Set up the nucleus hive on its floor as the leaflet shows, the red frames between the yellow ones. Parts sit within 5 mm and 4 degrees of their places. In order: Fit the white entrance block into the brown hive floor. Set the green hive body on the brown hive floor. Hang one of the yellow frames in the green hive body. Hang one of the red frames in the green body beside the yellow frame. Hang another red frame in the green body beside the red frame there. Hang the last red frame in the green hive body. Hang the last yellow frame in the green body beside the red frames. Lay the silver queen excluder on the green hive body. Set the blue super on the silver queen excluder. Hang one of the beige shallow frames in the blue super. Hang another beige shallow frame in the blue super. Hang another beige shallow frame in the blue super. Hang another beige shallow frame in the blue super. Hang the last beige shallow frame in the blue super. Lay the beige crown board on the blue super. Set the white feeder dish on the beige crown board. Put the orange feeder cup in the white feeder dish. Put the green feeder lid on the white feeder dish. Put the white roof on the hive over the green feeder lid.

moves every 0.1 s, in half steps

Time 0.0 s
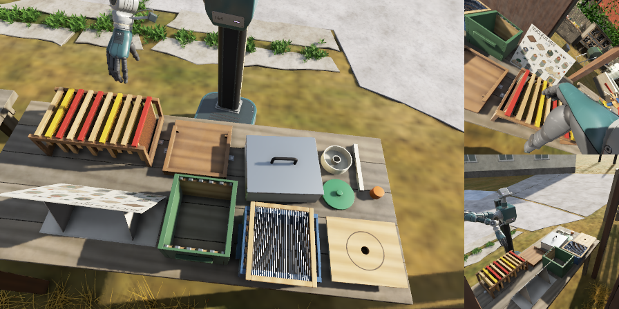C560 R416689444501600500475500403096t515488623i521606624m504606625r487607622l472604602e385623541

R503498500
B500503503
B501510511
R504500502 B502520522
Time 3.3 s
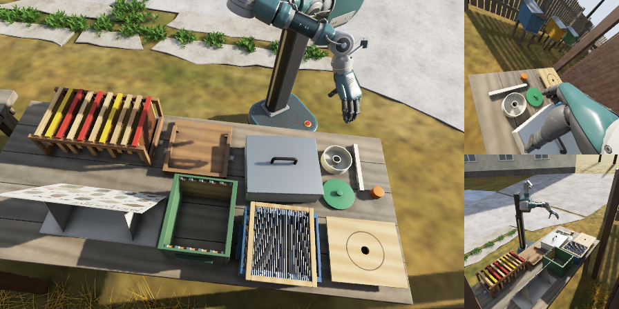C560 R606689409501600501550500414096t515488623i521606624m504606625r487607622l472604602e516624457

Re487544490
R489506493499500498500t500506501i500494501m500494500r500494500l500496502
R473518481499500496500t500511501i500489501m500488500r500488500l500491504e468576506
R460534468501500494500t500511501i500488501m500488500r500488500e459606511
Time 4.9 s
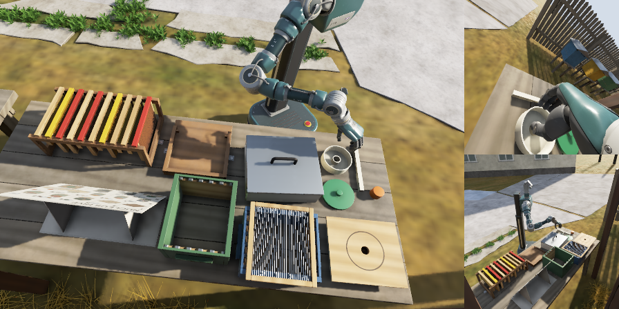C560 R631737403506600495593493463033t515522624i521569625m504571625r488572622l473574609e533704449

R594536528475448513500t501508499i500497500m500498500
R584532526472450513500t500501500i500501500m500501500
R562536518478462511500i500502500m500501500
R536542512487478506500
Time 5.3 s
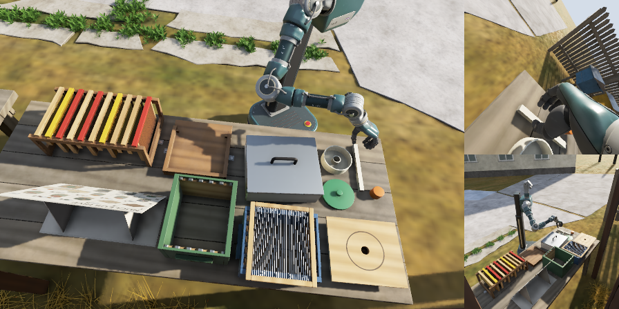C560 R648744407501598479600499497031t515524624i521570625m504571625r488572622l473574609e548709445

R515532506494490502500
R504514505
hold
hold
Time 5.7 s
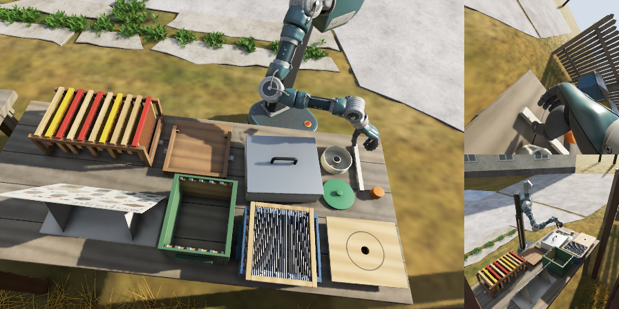C560 R650749408501597476600500501034t515523624i521571625m504572625r488572622l473574609e549711445

hold
hold
R500498503
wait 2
R498518501
R497536497
R499544498
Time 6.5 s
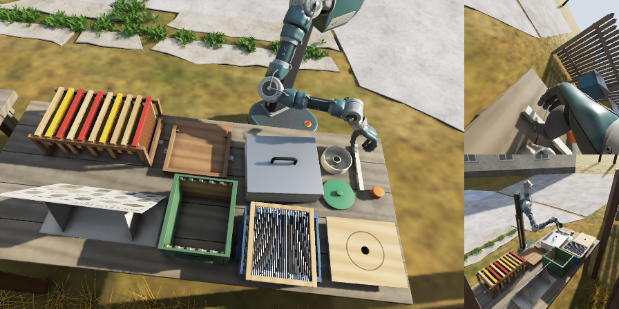C560 R649752407501597476600500501034t515523624i521571625m504572625r488572622l473574609e549711446

R500534500
R501520504
hold
hold
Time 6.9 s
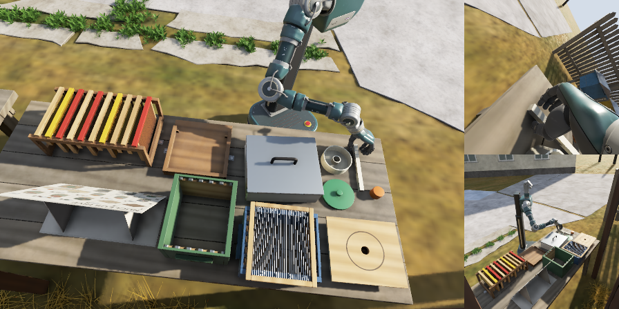C560 R649757407501597476600499501034t515523624i521571625m504572625r488572622l473574609e549713447

hold
Rt500504500i500496500m500495500r500495500l500495500
hold
Rt500504500i500496500m500495500r500495500l500495500
Rt500504500i500496500m500495500r500495500l500495500
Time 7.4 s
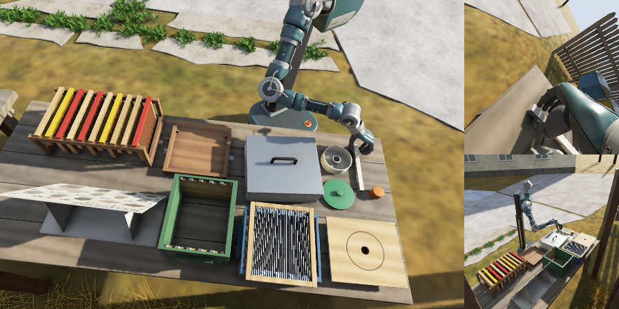C560 R649757407501597476600499501026t515526624i521568625m504567625r488567622l472569609e549713447

Ri500496500m500495500r500495500l500495500
Rt500504500i500496500m500495500r500495500l500495500
Rt500504500i500496500m500495500r500495500l500495500
Rt500504500i500496500m500495500r500495500l500495500
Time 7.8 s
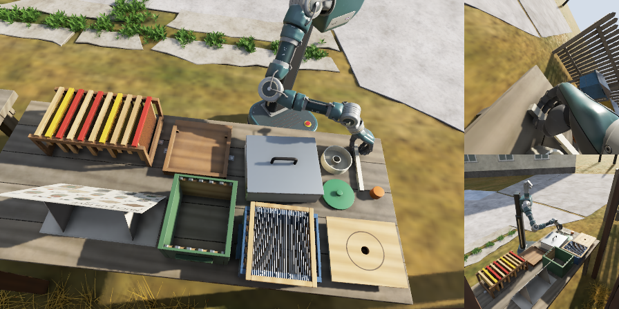C560 R649757407501597476600499501016t515531624i521562625m504560625r488561622l472562609e549713447

Rt500504500i500496500m500495500r500495500l500495500
Rt500499500i500495500m500500499r500494500l500495500
Rt500504499i500498499m500499499r500497500
Rt501512496i500496498m500497498
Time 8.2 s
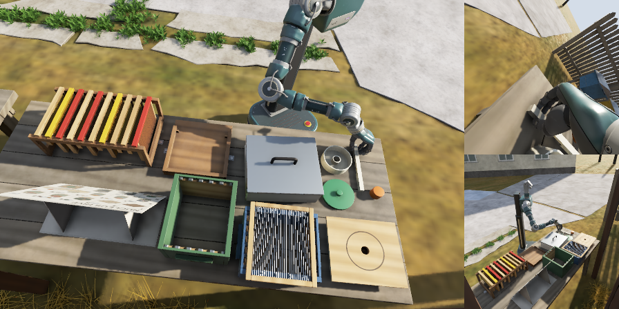C560 R649757407501597476600499501015t515530625i521560626m504559625r488555622l472557609e549713447

Rt501519494i500494497m500495498
Ri499493497
Rt501516495i499492497r500497499
Rt501515495
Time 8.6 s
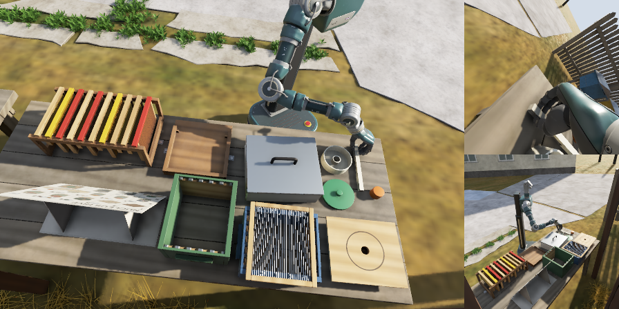C560 R649757407501597476600499501012t515533624i520561625m504559625r487555622l472557609e549713447

hold
Rm501494498r500499499
hold
R500488503
R500466503
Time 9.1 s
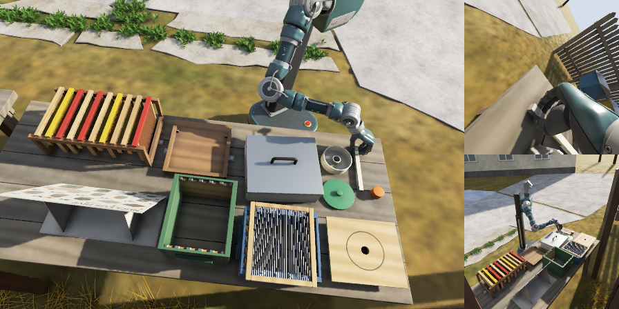C560 R649756407501597476600499501012t516533624i520561625m504559625r487554621l472557609e549713447

R501434502
R501406502
R500388500
R500378500
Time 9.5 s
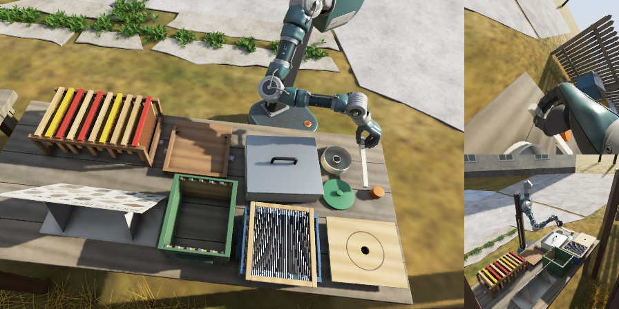C560 R649739407501597476600499501012t516533624i520561625m505560626r487554621l472557609e549707443

R501378502
R503382503
R503402503
R501426502
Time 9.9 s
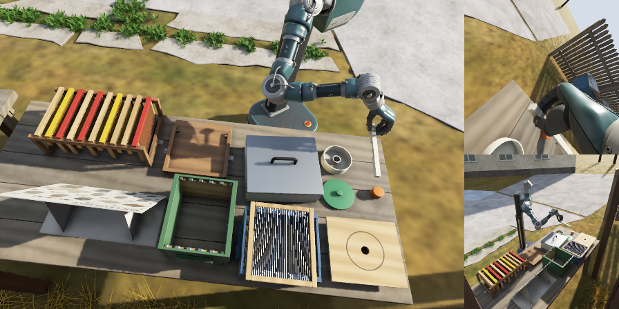C560 R649716407501597476600499501012t516533624i520561625m505560626r487554621l472557609e552700436

R500456503
R500480503
hold
hold
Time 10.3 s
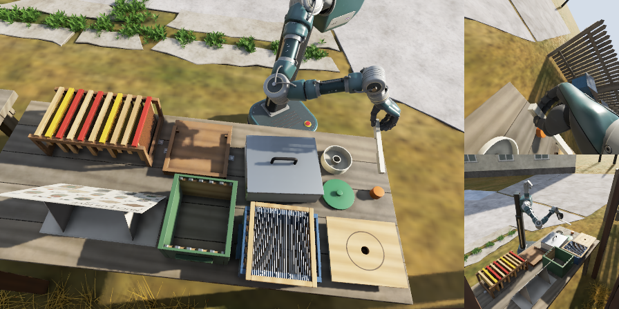C560 R649711407501597476600500501012t516533624i520561625m505560626r487554621l472557609e553697434

Ri500492498m500493497
hold
hold
R503500503
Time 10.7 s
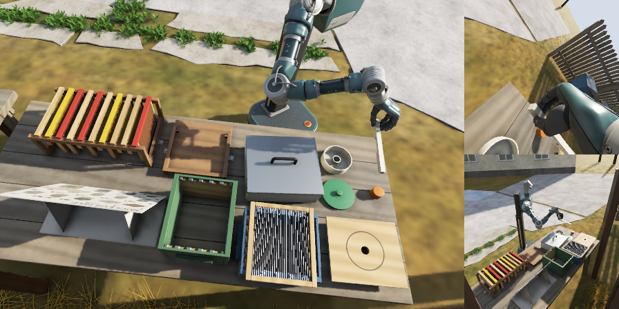C560 R649711407501597476600500501012t516533624i521561625m504560626r487554621l472557609e553697434

hold
hold
hold
B499498497
B497493488
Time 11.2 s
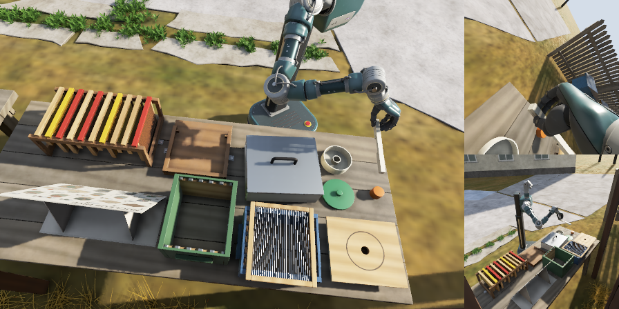C560 R649711407501597476600500501012t516533624i521561625m504560626r487554621l472557609e553698434

B495486474
B491478460
B488471447
B485466437
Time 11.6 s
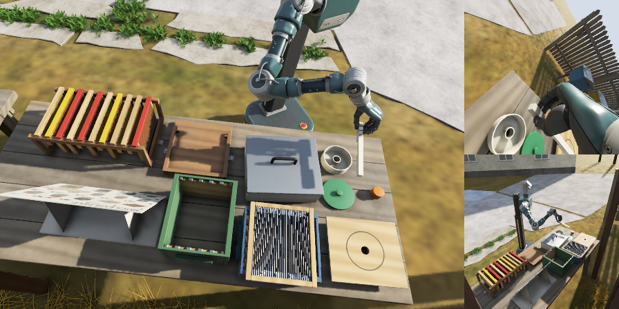C560 R627711402498597476600500491012t516533624i521561625m504560626r487554621l472557609e534697439

Rt500514496m500492496 B483462429
B481459423
B481457420
B481458420
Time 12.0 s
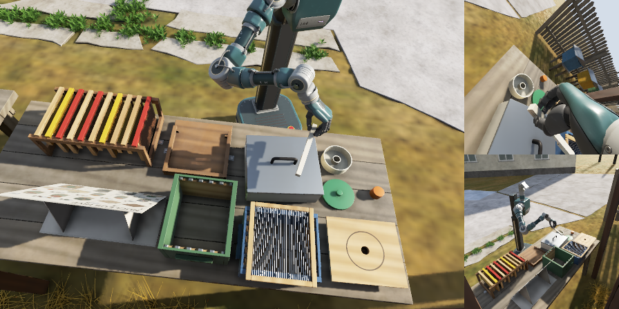C560 R586711399494597477596500473012t515533624i521561625m504559625r487554621l472557609e497698455

B481459423
B482462428
B484465435
B487471444
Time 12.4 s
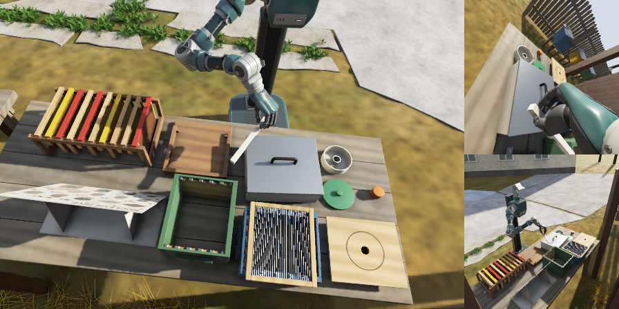C560 R534711407489597479587499451012t515533624i521561625m504559625r487553621l472557609e465698478

B490477456
B494484469
B497491483
hold
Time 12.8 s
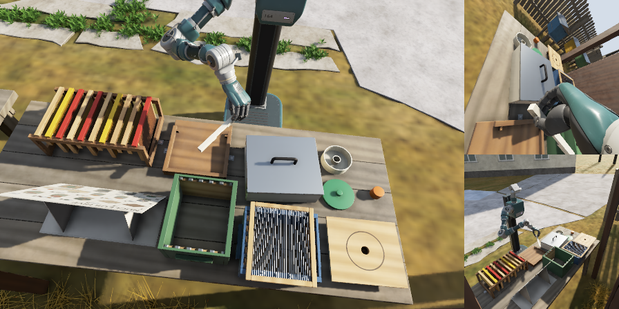C560 R513711414487597480582499443012t515533624i521561625m504559625r487553621l472557609e451698491

hold
hold
hold
hold
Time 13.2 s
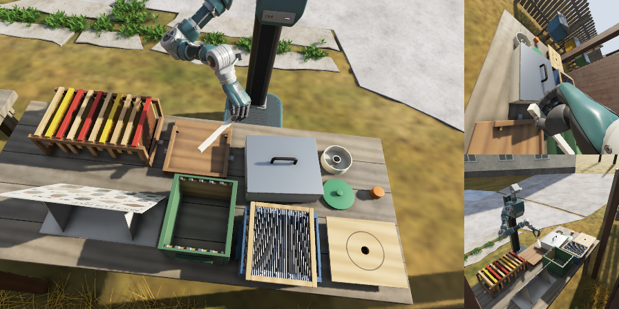C560 R514711413487597480582500443012t515533624i521561625m504559625r487553621l472557609e451698491

hold
hold
hold
R497510505498514501500
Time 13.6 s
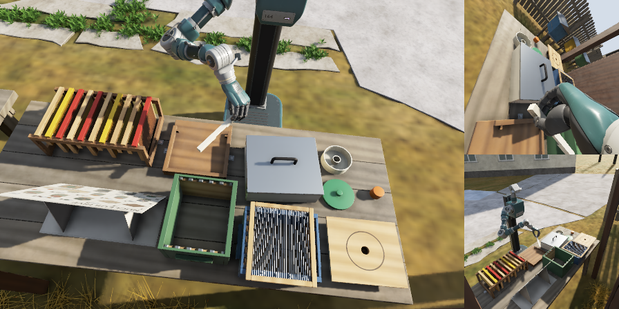C560 R513711413487597480582500443012t515533624i521561625m504559625r487553621l472557609e451698491

R491524511498530501500
R486538514498544504500
R484544516498552504500
R483546517498558504500
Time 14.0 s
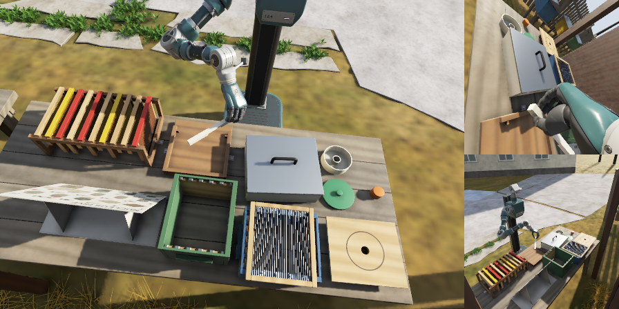C560 R510718416480597484563500423012t515533624i521561625m504559625r487553621l472557609e451701496

R482546515498558504500
R482548515497558505500
R482552515497558505500
R482564515498554504500
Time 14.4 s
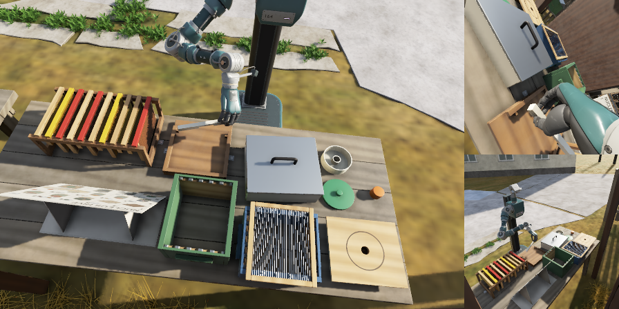C560 R505728419473596493527500404012t515533624i521561625m504559625r487553621l472557609e454708499

R483576514498548504500
R489574509500532503500
R497558505500516503500
R500532503
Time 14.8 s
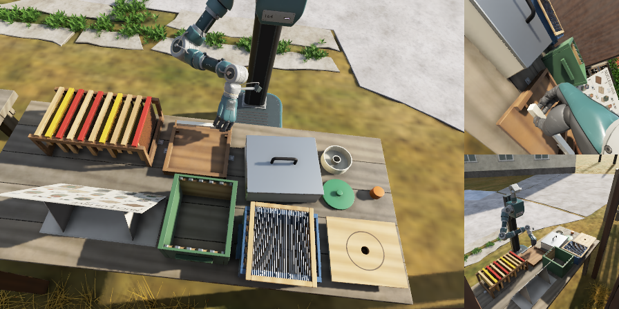C560 R503742421471596500503500400012t515533624i521561625m504559625r487553621l472557609e458715502

hold
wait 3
R503498500
R503496500
hold
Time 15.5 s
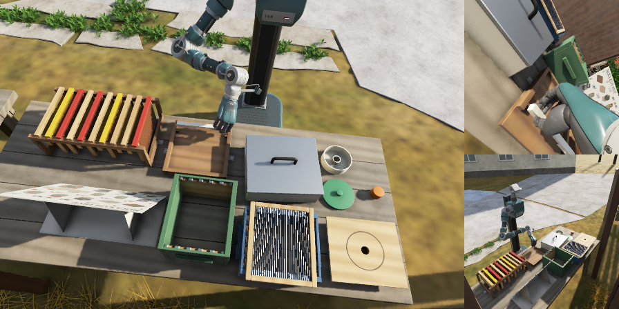C560 R503744421470595500502500400012t515533624i521561625m504559625r487553621l472557609e459715503

R503498500
hold
hold
R496500501498500488500
R493504501498500478500
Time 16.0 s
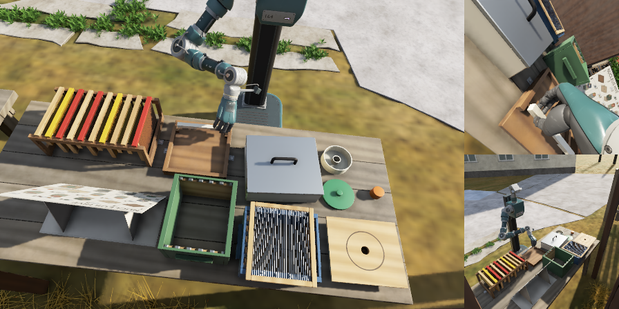C560 R502744420475597499502500400012t515533624i521561625m504559625r487553621l472557609e458715503

R488510502499502483500
R494516502
R496512501500500500500
R496508501
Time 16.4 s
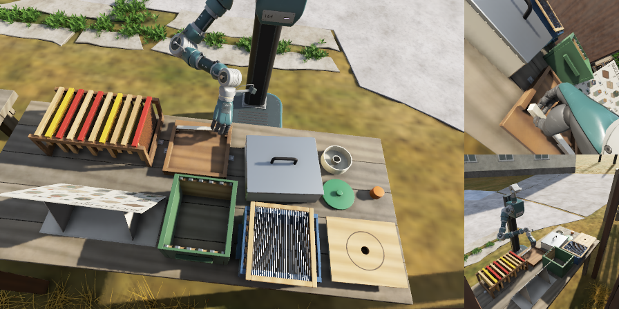C560 R501747420480598499502499400012t515533624i521561625m504559625r487553621l472557609e456715507

R498512501499500506500
R501520502502500512500
R504528499502500514500
R506526498500500516500
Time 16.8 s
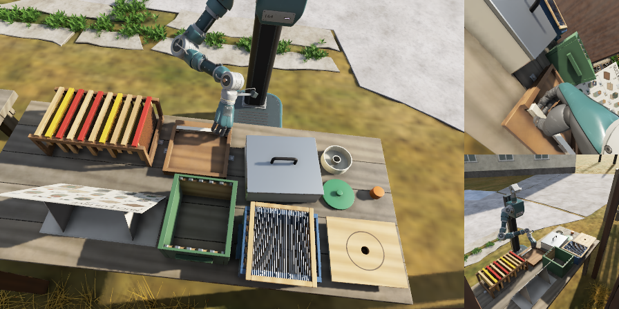C560 R501750420475597500502500400012t516533624i521561625m504559625r487553620l472557609e458716506

R506516501
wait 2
R501500502
Rt500511497i500494498m500494497
Rt500504499i500498499m500498499
R501500502501500502500t500499500i500501500m500501500l500501500
